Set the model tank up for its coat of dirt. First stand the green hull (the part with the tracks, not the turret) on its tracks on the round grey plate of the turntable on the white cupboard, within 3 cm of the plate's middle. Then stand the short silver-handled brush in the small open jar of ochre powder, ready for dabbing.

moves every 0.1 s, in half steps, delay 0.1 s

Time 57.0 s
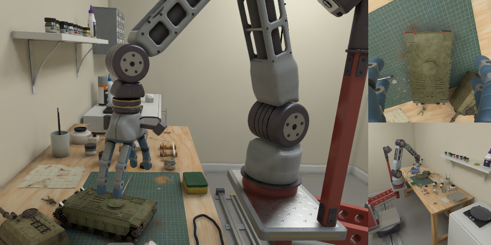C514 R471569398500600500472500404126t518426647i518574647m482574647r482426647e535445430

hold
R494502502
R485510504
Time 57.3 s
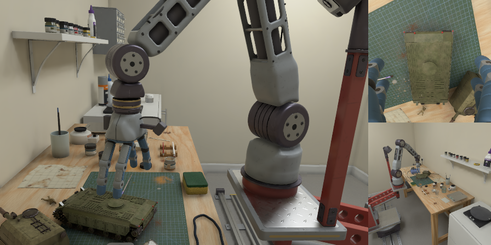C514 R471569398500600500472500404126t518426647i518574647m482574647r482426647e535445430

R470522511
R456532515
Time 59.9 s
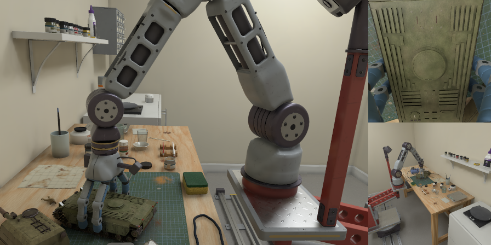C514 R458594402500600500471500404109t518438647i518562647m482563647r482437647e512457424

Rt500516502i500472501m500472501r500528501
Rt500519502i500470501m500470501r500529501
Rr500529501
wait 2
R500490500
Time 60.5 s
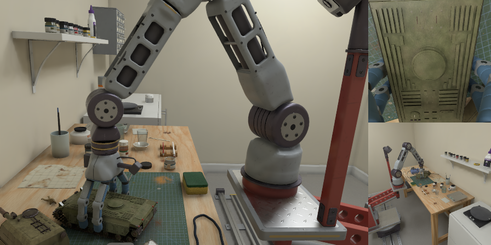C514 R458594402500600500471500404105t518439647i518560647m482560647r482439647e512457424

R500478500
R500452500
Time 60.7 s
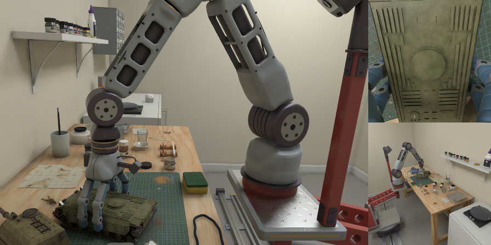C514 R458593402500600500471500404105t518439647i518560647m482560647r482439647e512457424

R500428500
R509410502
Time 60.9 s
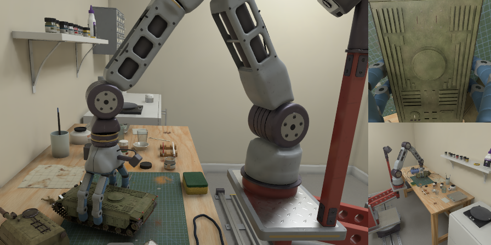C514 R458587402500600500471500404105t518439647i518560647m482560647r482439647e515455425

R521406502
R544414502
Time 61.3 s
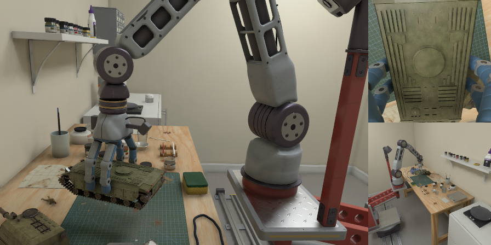C514 R466567403500600499471499404105t518439647i518560647m482560647r482439647e534445432

R576442505
R560458506
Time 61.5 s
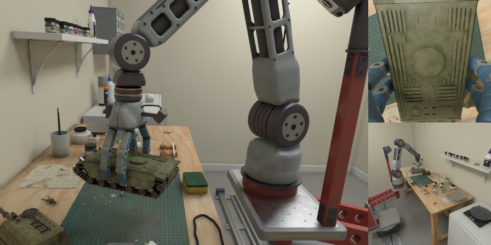C514 R472563403500600499471499404105t518439647i518560647m482560647r482439647e539443433

R540474503
R519488501
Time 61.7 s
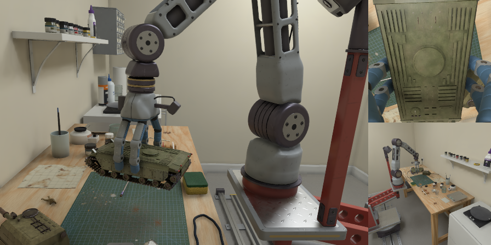C514 R479558404500600499471499404105t518439647i518560647m482560647r482439647e549441437

R506494500
hold
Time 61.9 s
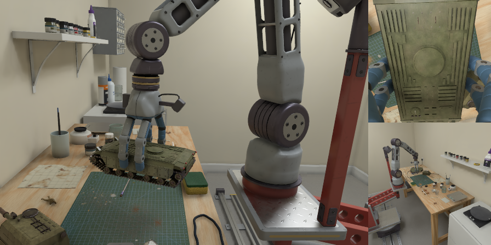C514 R480558404500600500471499404105t518439647i518560647m482560647r482439647e550440437

hold
B500499500
B500494500
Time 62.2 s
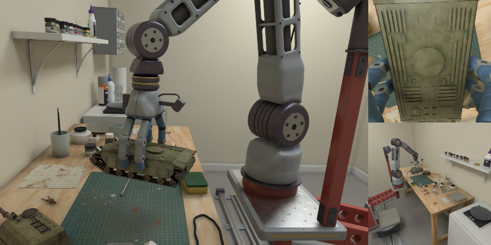C514 R480558404500600500471500404105t518439647i518560647m482560647r482439647e550440437

B500487500
B500480500
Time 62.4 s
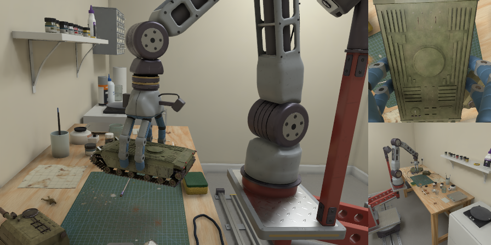C514 R480558405500600500471500404105t518439647i518560647m482560647r482439647e550440438

B500474500
B500468500
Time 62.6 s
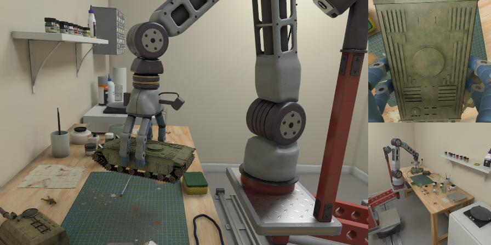C514 R479558411500600500471500404105t518439647i518560647m482560647r482439647e549440445

B500461500
B500455501
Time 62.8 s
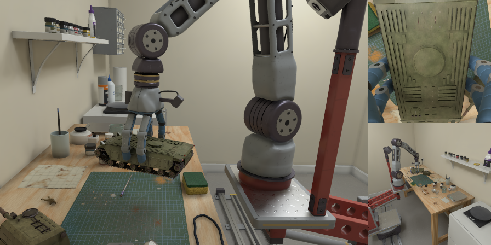C514 R479558417500600500471500404105t518439647i518560647m482560647r482439647e549440448

B501450501
B501445501
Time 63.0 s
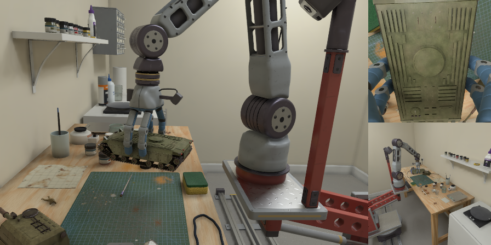C514 R478558426500600500471500404105t518439647i518560647m482560647r482439647e548440457

B500441500
B500437500
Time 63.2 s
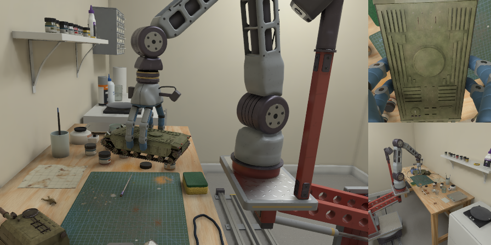C514 R477558438500600500471500404105t518439647i518560647m482560647r482439647e547441468

B500433500
B500430501
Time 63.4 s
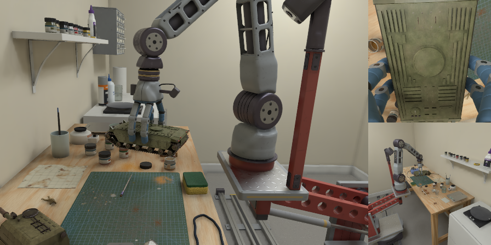C514 R476558451500600500471500404105t518439647i518560647m482560647r482439647e546440481

B500428501
B500426501
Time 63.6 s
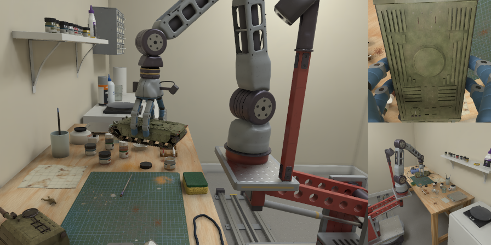C514 R475558466500600500471500404105t518439647i518560647m482560647r482439647e545440496

B500425500
B500424500
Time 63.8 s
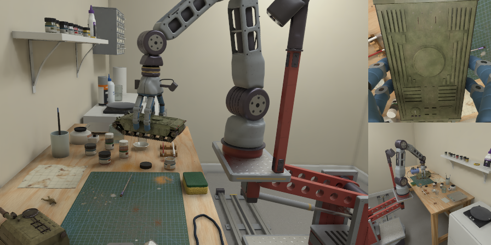C514 R474558482500600500471500404105t518439647i518560647m482560647r482439647e544440511

B500424500
B500425501
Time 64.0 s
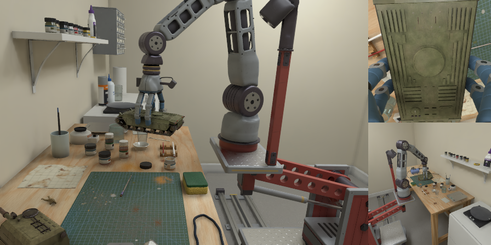C514 R473558502500600499471500404105t518439647i518560647m482560647r482439647e542440535

B500426501
B500428501
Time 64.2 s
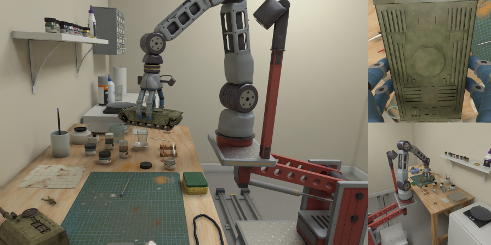C514 R472558513500600499471499404105t518439647i518560647m482560647r482439647e542440543

B500430500
B500434500
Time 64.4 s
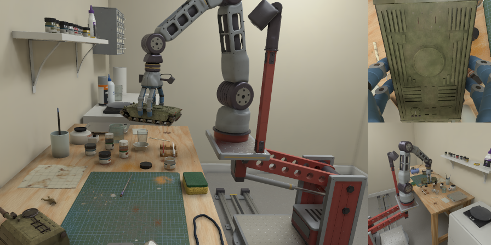C514 R470558532500600499472499404105t518439647i518560647m482560647r482439647e540440565

B500438500
B499442501
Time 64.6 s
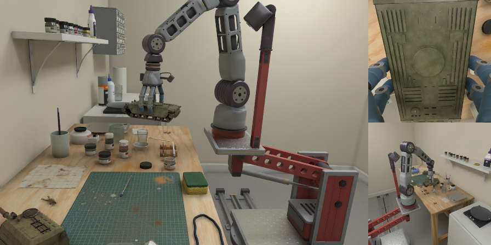C514 R470558542500600499472499404105t518439647i518560647m482560647r482439647e539440572

B499446501
B500450501
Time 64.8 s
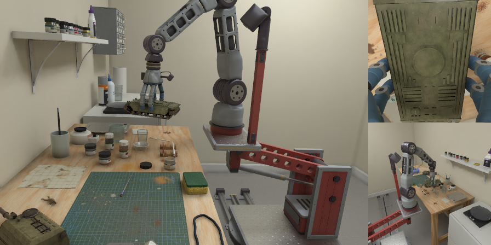C514 R469558556500600499472499404105t518439647i518560647m482560647r482439647e538440590

B500456500
B500462500
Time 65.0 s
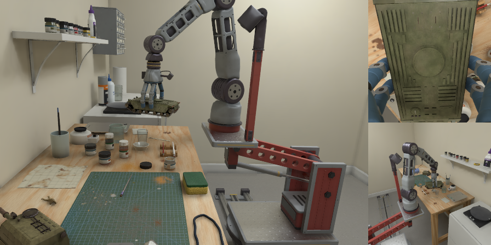C514 R468558564500600499472499404105t518439647i518560647m482560647r482439647e538440595

B500469500
B500475500
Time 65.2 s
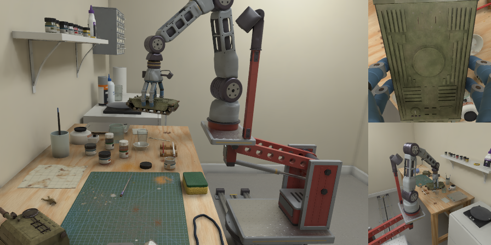C514 R467558571500600499472499404105t518439647i518560647m482560647r482439647e537440603

B500481500
B500488500
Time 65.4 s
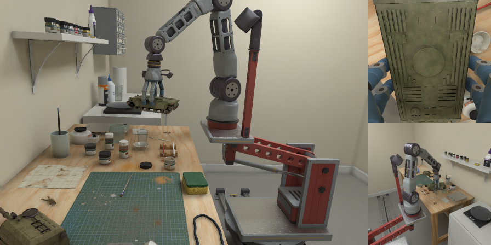C514 R467558577500600499472499404105t518439647i518560647m482560647r482439647e537440611

hold
hold
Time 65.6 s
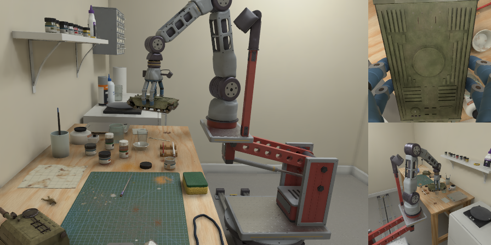C514 R467558578500600499472499404105t518439647i518560647m482560647r482439647e537440612

hold
hold
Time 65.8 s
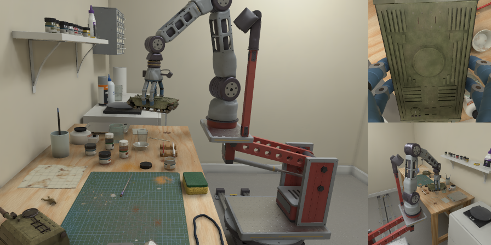C514 R467558578500600499472499404105t518439647i518560647m482560647r482439647e537440612

hold
R495498512
R488498524
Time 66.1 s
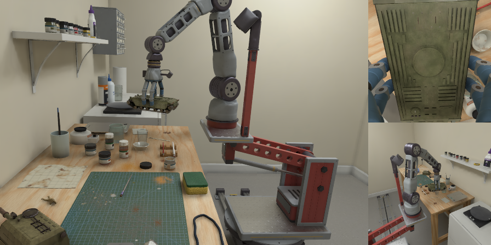C514 R467558578500600500472500404105t518439647i518560647m482560647r482439647e537440612

R475498546
R467500567
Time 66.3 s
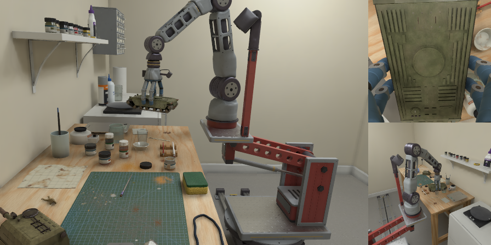C514 R466558580500600499472499404105t518439647i518560647m482560647r482439647e536440612

R457500586
R452498596
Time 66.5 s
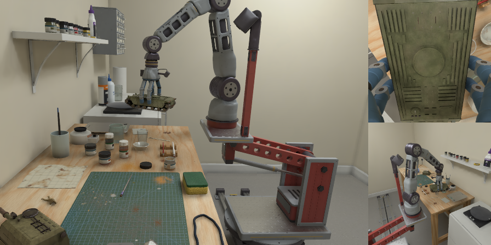C514 R461558589500600499472499404105t518439647i518560647m482560647r482439647e534441615

R449498601
R448500604
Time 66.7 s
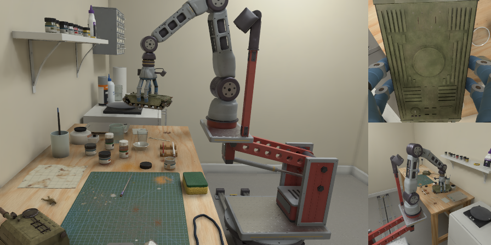C514 R457558597500600499472499404105t518439647i518560647m482560647r482439647e533441615

R448500604
R447498602
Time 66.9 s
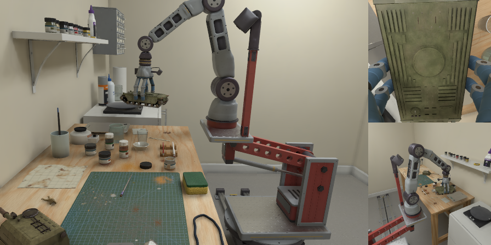C514 R451558610500600499472499404105t518439647i518560647m482560647r482439647e527442619

R449498601
R449500601
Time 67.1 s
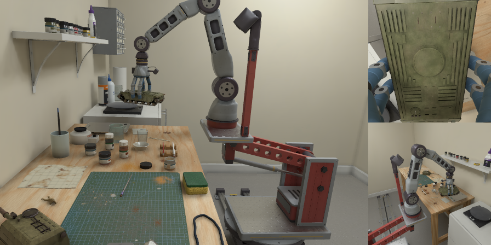C514 R446558618500600499472499404105t518439647i518560647m482560647r482439647e525443620

R450500603
R449498601
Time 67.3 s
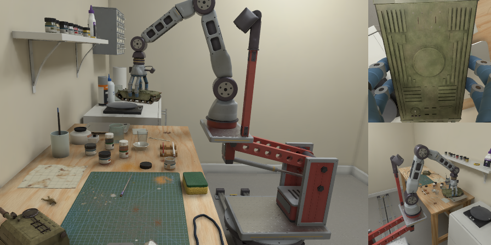C514 R440558632500600499472499404105t518439647i518560647m482560647r482439647e518445625

R449498601504500501500
R447498602
